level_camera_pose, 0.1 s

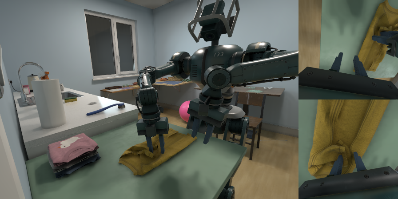R 14 313 495, 12 99 -3, 97 -12 -22, 34. L 164 246 456, -14 98 15, -68 -21 70, 34. Base. Camera 1182, -1 23 97, 100 5 0
R504578374512599497597488478034 L541561364486598515432479570034 B500500500

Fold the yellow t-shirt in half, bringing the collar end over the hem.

R504577373512599497597488478035
